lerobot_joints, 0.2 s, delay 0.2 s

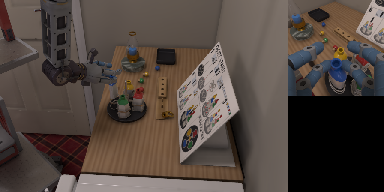R joints -30 56 134 -54 -69 80, 451 399 186, 2 89 -45, 100 -2 1, 36, tips 18 -26 146, 18 26 147, -18 15 149, -18 -15 149. Torso joints 595. Base. Camera 1194 -199 827, -54 56 -62, 72 69 0
{"j1.pos": -30.4, "j2.pos": 56.4, "j3.pos": 134.1, "j4.pos": -54.4, "j5.pos": -69.1, "j6.pos": 80.0, "grip.pos": 28, "thumb_x.pos": 18.4, "thumb_y.pos": -26.0, "thumb_z.pos": 146.4, "index_x.pos": 18.4, "index_y.pos": 25.8, "index_z.pos": 146.5, "middle_x.pos": -18.4, "middle_y.pos": 15.0, "middle_z.pos": 149.2, "ring_x.pos": -18.4, "ring_y.pos": -14.8, "ring_z.pos": 149.4, "t1.pos": 594.5, "forward.pos": 0.0, "left.pos": 0.0, "turn_left.pos": 0.0}

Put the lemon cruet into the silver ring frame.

{"j1.pos": -30.3, "j2.pos": 56.8, "j3.pos": 133.7, "j4.pos": -54.7, "j5.pos": -68.9, "j6.pos": 80.0, "grip.pos": 29, "thumb_x.pos": 18.4, "thumb_y.pos": -25.5, "thumb_z.pos": 146.7, "index_x.pos": 18.4, "index_y.pos": 26.0, "index_z.pos": 146.6, "middle_x.pos": -18.4, "middle_y.pos": 1.3, "middle_z.pos": 144.6, "ring_x.pos": -18.4, "ring_y.pos": -1.0, "ring_z.pos": 144.6, "t1.pos": 594.6, "forward.pos": 0.0, "left.pos": 0.0, "turn_left.pos": 0.0}
